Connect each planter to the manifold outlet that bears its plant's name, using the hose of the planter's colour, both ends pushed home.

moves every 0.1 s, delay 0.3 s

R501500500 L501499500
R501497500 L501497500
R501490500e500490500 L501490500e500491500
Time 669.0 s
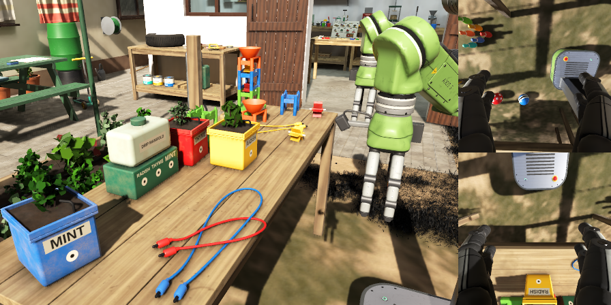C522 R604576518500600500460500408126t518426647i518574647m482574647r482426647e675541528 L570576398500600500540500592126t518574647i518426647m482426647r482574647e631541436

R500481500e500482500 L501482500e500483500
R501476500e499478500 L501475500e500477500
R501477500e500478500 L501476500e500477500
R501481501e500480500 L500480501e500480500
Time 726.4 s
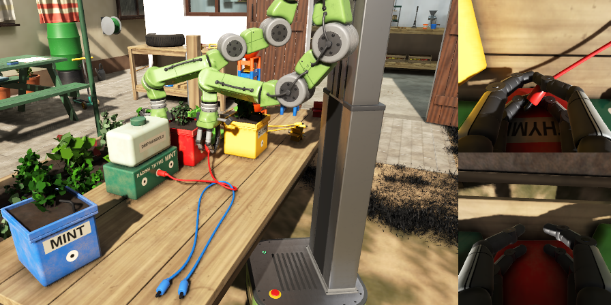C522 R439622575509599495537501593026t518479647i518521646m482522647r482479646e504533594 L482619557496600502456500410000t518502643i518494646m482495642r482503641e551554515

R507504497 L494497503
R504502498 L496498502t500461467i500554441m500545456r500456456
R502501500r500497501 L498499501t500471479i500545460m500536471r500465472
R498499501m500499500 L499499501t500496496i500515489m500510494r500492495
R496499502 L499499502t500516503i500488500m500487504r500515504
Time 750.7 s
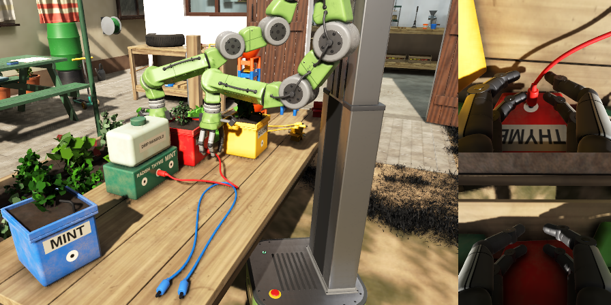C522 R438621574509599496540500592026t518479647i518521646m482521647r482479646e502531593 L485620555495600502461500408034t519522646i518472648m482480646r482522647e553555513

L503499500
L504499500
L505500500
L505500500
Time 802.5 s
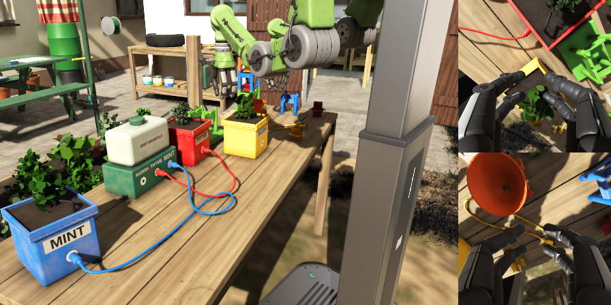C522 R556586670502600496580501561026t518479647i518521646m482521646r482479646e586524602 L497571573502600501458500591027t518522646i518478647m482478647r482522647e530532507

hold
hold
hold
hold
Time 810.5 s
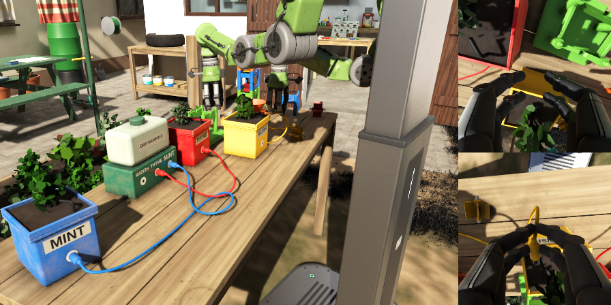C522 R547591578502600500453501412000t518495648i518509647m482513646r482486645e614547550 L488588590509600497518501598027t518522646i518478647m482478647r482522647e520528523

R492539488 L509531500501509500500
R492538494 L507528500501507500500
R493536497 L506528499500505500500
R496528499500499501500 L504523499
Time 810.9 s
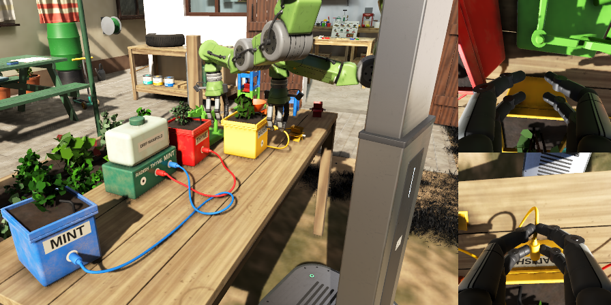C522 R546604570503600499454501411000t518495648i518509647m482513646r482486645e618548549 L491602594509599496538500593027t518522646i518478647m482478647r482522647e520531528

R498520499 L502517499501501500500
R500510499 L502510498
L501503498
R501500499 L500499499500500500500
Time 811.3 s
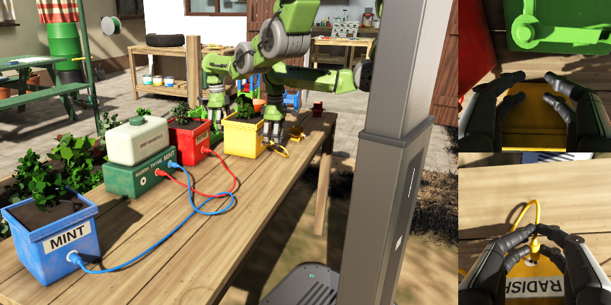C522 R544618568503600499455500411000t518495648i518509647m482513646r482486645e617551550 L493613594509599495543501590027t518522646i518478647m482478647r482522647e520534529

hold
hold
hold
hold
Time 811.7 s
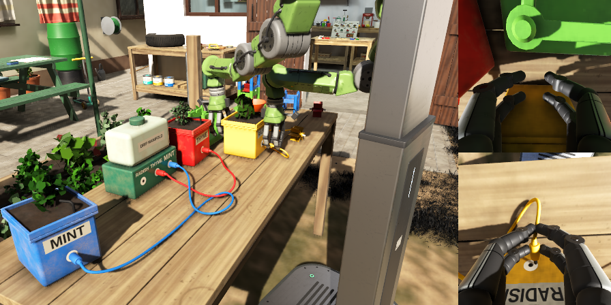C522 R544619568503600499455500411000t518495648i518509647m482513646r482486645e617552550 L493615593509599495544500590027t518522646i518478647m482478647r482522647e520535529

R501500500 L501499499
hold
L501499500
Re498506501 L501499500
hold
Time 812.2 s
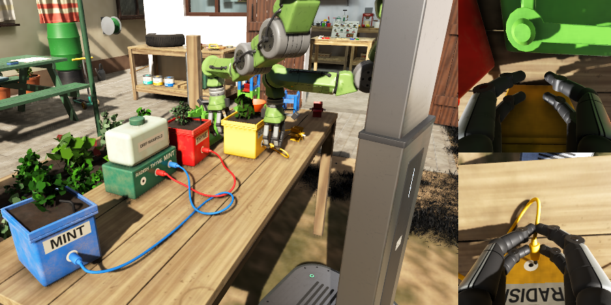C522 R544619569503600499455500411000t518495648i518509647m482513646r482486645e617552550 L493615594509599495544500590027t518522646i518478647m482478647r482522647e520534529

hold
hold
R504500502501500501500 L504499498
R507500504501499502500 L507499497500499500500
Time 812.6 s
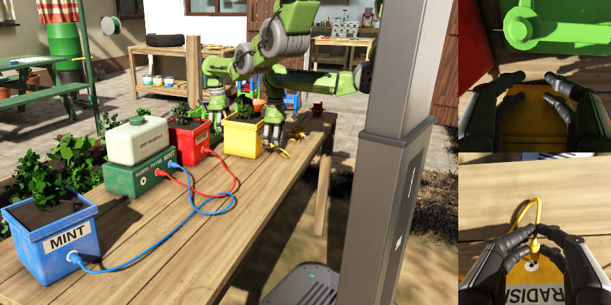C522 R544619569503600499455500411000t518495648i518509647m482513646r482486645e617553550 L493615594509599495544500590027t518522646i518478647m482478647r482522647e520534529

R505500504501499502500 L507499497
R501500502 L504499497
R497500502 L502500498
R496500502 L502500498
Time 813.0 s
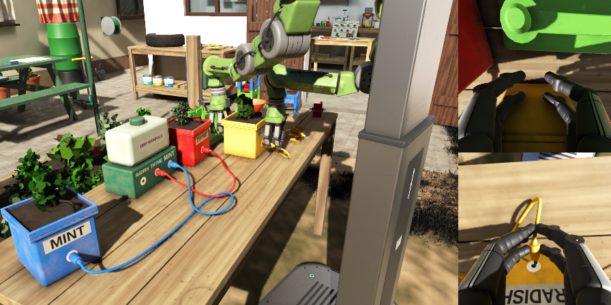C522 R545620570502600499455500411000t518495648i518509647m482513646r482486645e618553550 L494615594509599495543500590027t518522646i518478647m482478647r482522647e521535528

R495500502 L502500498
R495500501 L503499498
R495499501501500502500r500534480 L503499498
R495498502
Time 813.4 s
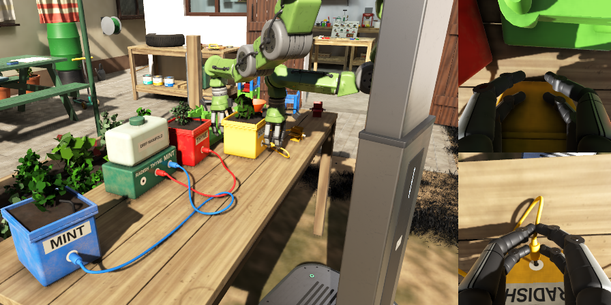C522 R544620571501600500456500410000t518495648i518509647m482513646r482486645e618553550 L496615593509599495543500590027t518522646i518478647m482478647r482522647e522536528

R495498502501500502500
hold
hold
hold
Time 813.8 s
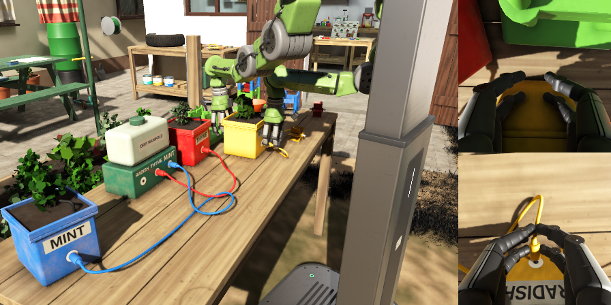C522 R543620571500600500456500410000t518495648i518509647m482513646r482486645e617553550 L496614593510599495543500590027t518522646i518478647m482478647r482522647e522536527

hold
Lm500501500
R497498501501500502500t500539469i500450455m500452461r500547463 Lr500499500
R495498502502500505500t500545458i500445440m500446447r500553449 L503500498
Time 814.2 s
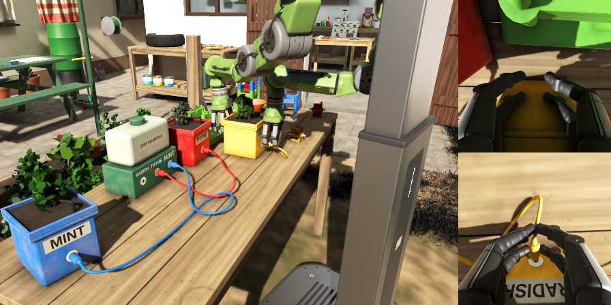C522 R542620572499600500456500410000t518495648i518509647m482513646r482486645e617553550 L496614593510599495543500590027t518522646i518478647m482478647r482522647e522536527

R493497503503500506500i500445438m500446446r500553448 L505501497
R490496504t500545457r500553448 L507501496
R488495504r500553449 L509502495
R486494505 L510504494
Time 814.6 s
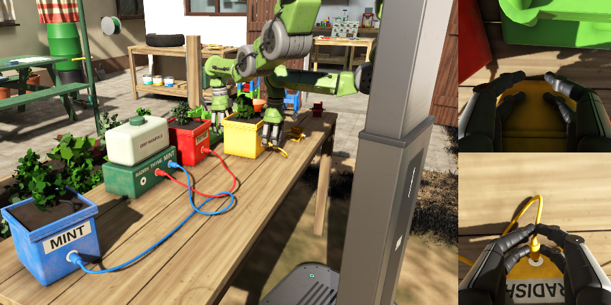C522 R542620572497600501456500410000t518495648i518509647m482513646r482487645e618553550 L496614593510599495543500590027t518522646i518478647m482479647r482522647e522536527

R484493506501501503500 L512504494
R483493507 L514505493
R484494507i500445439 L515506492
Rt500545458r500553450
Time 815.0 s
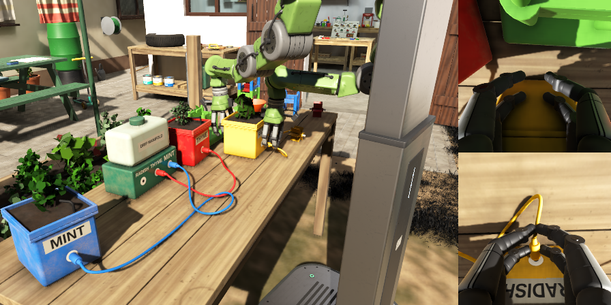C522 R542620572496600502457500410000t518496647i518508646m482513645r482487644e618553550 L496614593510599495543500590027t518522646i518478647m482479647r482522647e522536527

Lm500500499
hold
hold
hold
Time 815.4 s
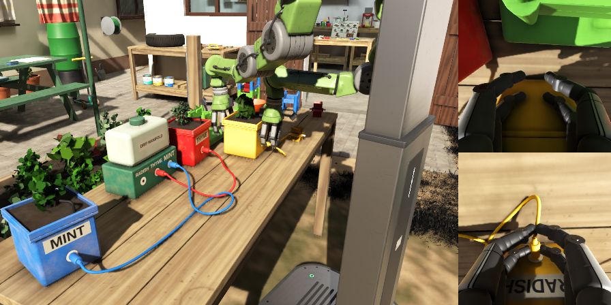C522 R541620572497600502456500410000t518496647i518509646m482513645r482487644e617553550 L496614592510599496543500590027t518522646i518478647m482479647r482522647e522536527

R490495504 L510505494
R493497503t500544459i500445440m500446447r500552451 L507503495m500500501
R497498501t500534473i500453460m500454465r500544468 L504501497
R501499500t500507492i500482489m500481490r500518492 L501498498
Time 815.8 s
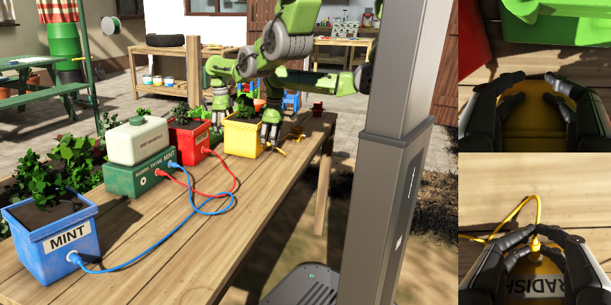C522 R541620572497600502456500410000t518496647i518509646m482513645r482487644e617553550 L496614593510599496543500590027t518522646i518478647m482478646r482521646e522536527

R501500499t500486499i500509499m500505500r500494501 L500498499
R502500499t500483500i500515501m500509501r500491502 L499497500r500499500
R502500498t500482501i500517501m500510501r500491502 L498498501m500500499
Rt500492501i500512502m500507501 L497498501
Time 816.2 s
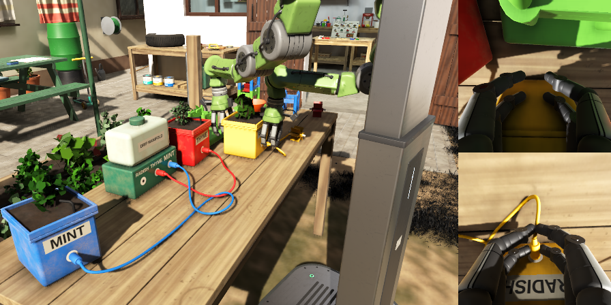C522 R541620572494600503456500410000t518494647i518508646m482513646r482487645e619553549 L496614593511599495543500590027t518522646i518478647m482479647r482522647e522536527

R501500499t500499500i500503500m500502500r500498500
Ri500498500r500501500
Rt500502500m500499500 Lr500501500
hold
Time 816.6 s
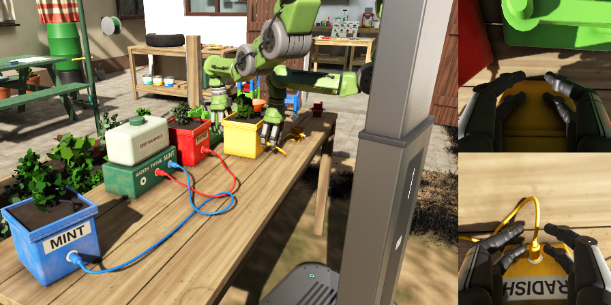C522 R541620572494600503456500410031t518476646i518523646m482522646r482478647e619553549 L495614593510599495543500590027t518522646i518478647m482479646r482521647e521535528

R501498499 L500498499
R502494499e501502500 L500493499
R503488500500501500500e501500499 L499487499
R506482502500503500500e503499499 L498479498
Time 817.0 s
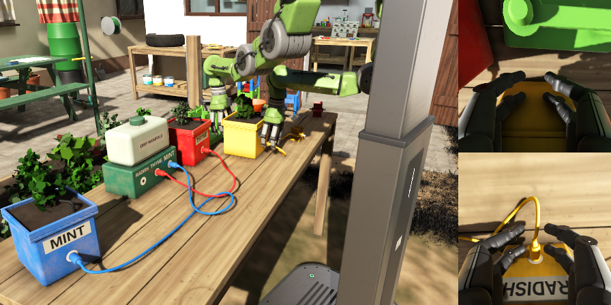C522 R541620572494600503456500410027t518478646i518522646m482522646r482478647e620553549 L495614593510599495543500590027t518522646i518478647m482479646r482521647e521535528

R509477503500505500500 L497473497501500501500
R511474505500507499500 L495469495
R512471508500509499500 L493467494500500501500
R514470511500510499500 L491464491500500501500
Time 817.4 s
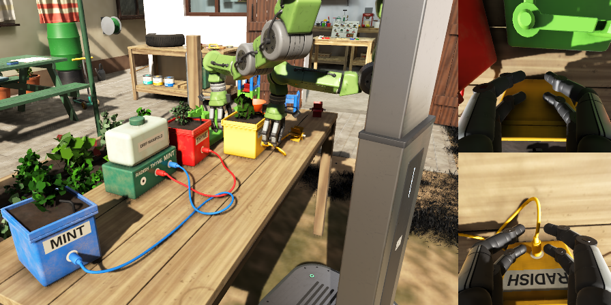C522 R543615573493600503454500411027t518479646i518522646m482522646r482479647e621553549 L494609593509599496543500590027t518522646i518478647m482479646r482522647e521534527

R514469513500512499500 L490462488500500501500
R512469517500514499500 L488457482501500502500
R509470521500516499500 L487454476
R504474526499518499500 L485452470500500502500
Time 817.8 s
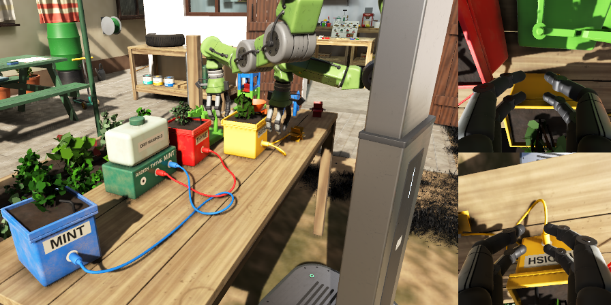C522 R548604576494600503444500417027t518479646i518522646m482522646r482479647e623550547 L491596591507600497543500590027t518522646i518478647m482479646r482522647e522532524

R497478531499519499500 L483452466500500502500
R490484537500521499500 L483454462500500502500
R486491542500523499500 L484457460500500502500
R486498545500524499500 L487465462500500502500
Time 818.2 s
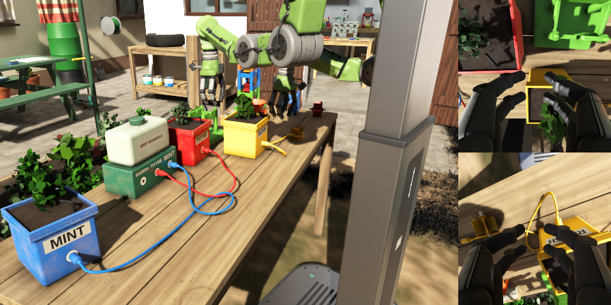C522 R551592585496600503427499432027t518479646i518522646m482522646r482479647e620546547 L486577582505600499543499590027t518522646i518478647m482479646r482522647e522527517

R489503547500525499500 L491475467500500502500
R498508545500524500500 L495489475
R508511542500523500500e491500511 L497500482e502505491
R522517540500524500500 L499508490
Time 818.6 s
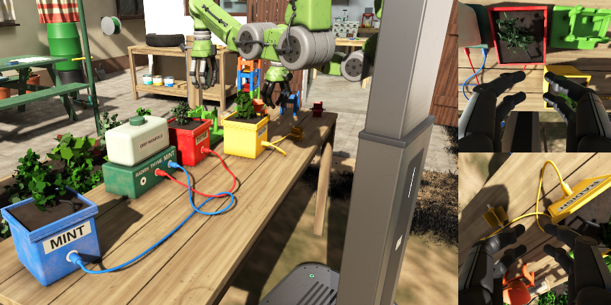C522 R546588602499600503409500458027t518479646i518522646m482522646r482479647e607544554 L479560567501600501542499591027t518522646i518478647m482479646r482522647e523519507

R533521539499527500500 L500511495
R543526536499529500500 L500508497
R547529531500529500500 L500503498500500501500
R544530523500527500500 L501500499
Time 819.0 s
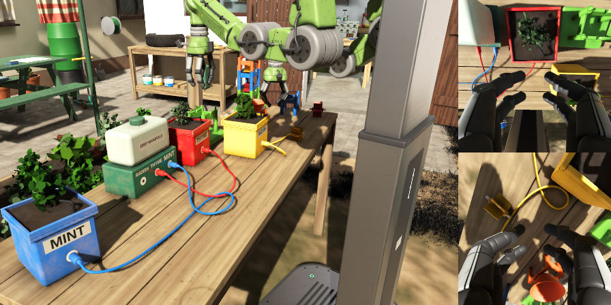C522 R549593620500600502400500491027t518479646i518522646m482522646r482479647e600543563 L477558559500600501543499590027t518522646i518478647m482479646r482522647e524520503

R536529516501523500500
R527528509501519500500
R519526505500514500500
R512522502500509500500
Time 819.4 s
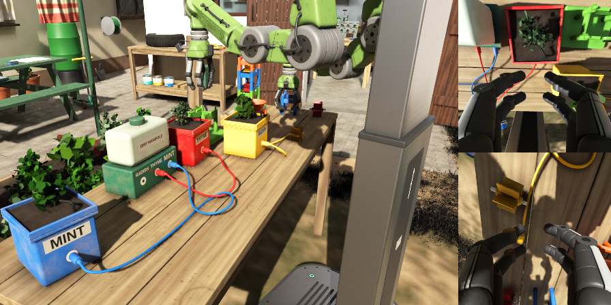C522 R566604633500600499405500531027t518479646i518522646m482522646r482479647e602545566 L477560559500600500543500590027t518522646i518478647m482479646r482522647e525522502

R507517501501505500500
R503509499
R501503499
hold
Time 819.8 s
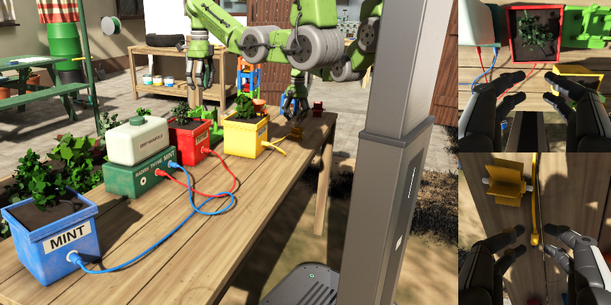C522 R575614637499600498414500551027t518479646i518522646m482522646r482479647e604548566 L477560559500600500543500590027t518522646i518478647m482479646r482522647e525522502

hold
R500505500500501500500
R500512502500503500500
R501519503500503500500
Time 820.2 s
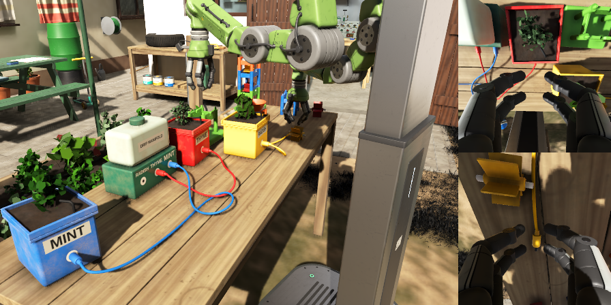C522 R575617637499600499415500552027t518479646i518522646m482522646r482479647e604549566 L477560559500600500543500590027t518522646i518478647m482479646r482522647e525522502

R501521502500503500500t500502500i500498500m500498500r500503500
R500520501t500504500i500496500m500495500r500505500
R500515499t500504500i500496500r500505500
R500507499501500500500t500504500i500496500m500495500r500505500
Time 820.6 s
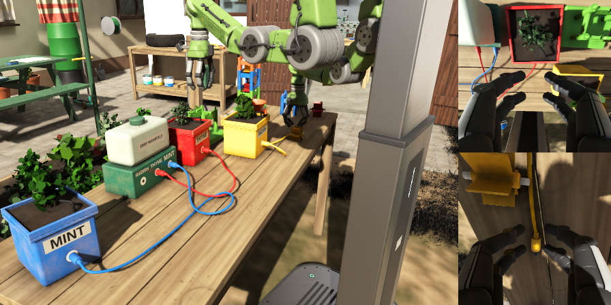C522 R575623638500600499417500555027t518479646i518522646m482522646r482479647e604550567 L477560559500600500543500590027t518522646i518478647m482479646r482522647e525522502

R501502498t500504500i500496500m500495500r500505500
Rt500504500i500496500m500495500r500505500
Rt500504500i500496500m500501500r500501500
Rt500504500i500496500m500500499r500500499
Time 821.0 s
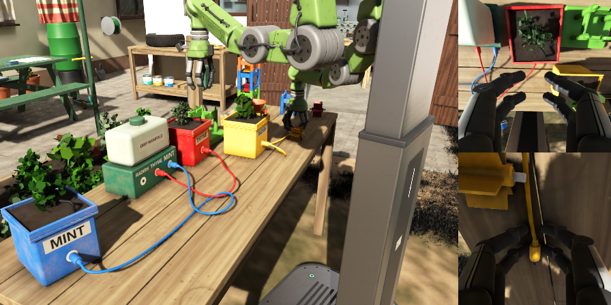C522 R575628638500600499417500556017t518484646i518517646m482517647r482484647e603551568 L477560559500600500543500590027t518522646i518478647m482479646r482522647e525522502

Rt500504500i500496500m500500499
Rt500504500i500496500
Rt500505500i500495500
Rt500505500i500495500
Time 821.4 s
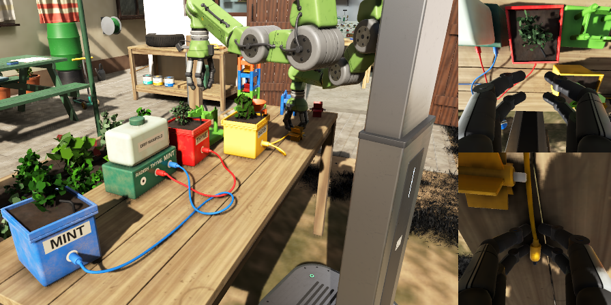C522 R575628638500600499417500556008t518489646i518512646m482517647r482485647e604551568 L477560559500600500543500590027t518522646i518478647m482479646r482522647e525522502

Rt500506500i500494500
Rt500507499i500493499
Rt500507497i500491496m500494498r500506498
Rt500518490i500476487m500478491r500521491
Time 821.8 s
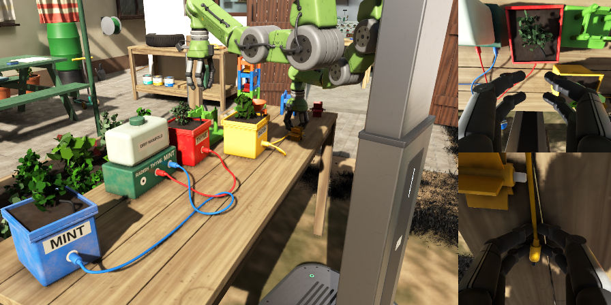C522 R575628638500600499417500556003t518492648i518510648m482517647r482484646e604551568 L477560559500600500543500590027t518522646i518478647m482479646r482522647e525522502

R500499500t500527484i500463477m500466482r500533482
R500494500t500530481i500459472m500463478r500536478
R498489502t500529482
R494487506
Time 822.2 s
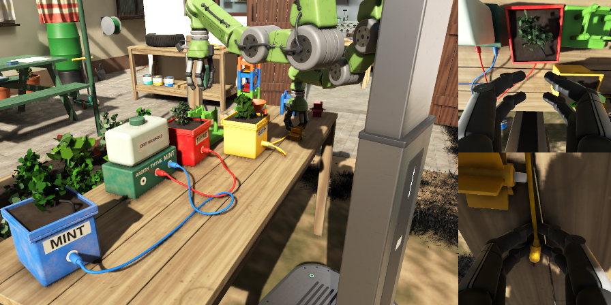C522 R575628638500600499417500556002t518493648i518510648m482515646r482487646e604551568 L477560559500600500543500590027t518522646i518478647m482479646r482522647e525522502

R489487511r500534479
R482489513
R476490513
R474488505
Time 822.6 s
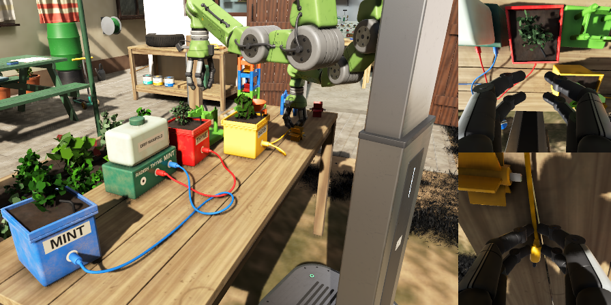C522 R574624640500600499417500556001t518493647i518510648m482515646r482488645e603550569 L477560559500600500543500590027t518522646i518478647m482479646r482522647e525522502

R473483496
R475475485
R477467476
R481460469
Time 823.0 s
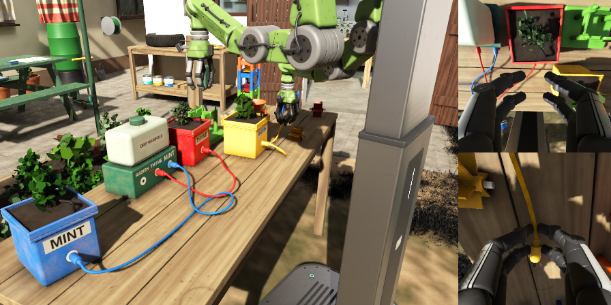C522 R564620644500600499417500556001t518493647i518510648m482515646r482488645e599548576 L477561559500600500543500590027t518522646i518478647m482479646r482522647e525522502

R485459465
R492465464
R497475466
R501486473
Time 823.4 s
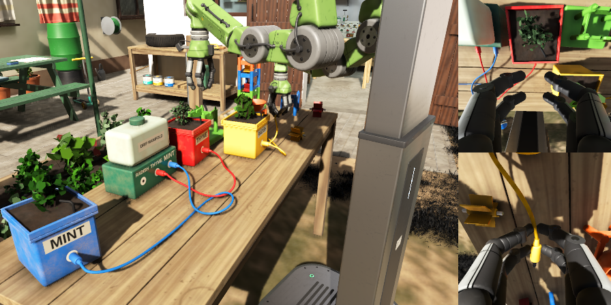C522 R555606634500600500417500556001t518493647i518510648m482515646r482488645e598544571 L477560559500600500543500590027t518522646i518478647m482479646r482522647e525522502

R502494481
R502498489
hold
hold
